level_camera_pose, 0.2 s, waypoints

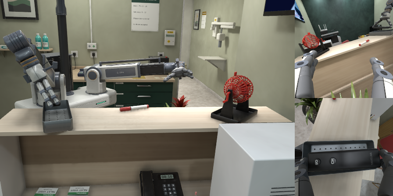R -346 299 880, 45 89 3, 35 -14 -92, 126, tips 0 -90 136, 12 88 137, -12 91 135. L 181 293 1323, -16 7 -98, -95 27 17, 126, tips 0 75 145, 12 -74 147, -12 -74 147. Camera 381, 1 30 95, 100 -3 0
R413575470545589503535486408126t500500500i500500500m500500500 L545573581484507402405527517126t500500500i500500500m500500500

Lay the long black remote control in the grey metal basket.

R413575470545589504536486408126t500513507i500489506m500490506
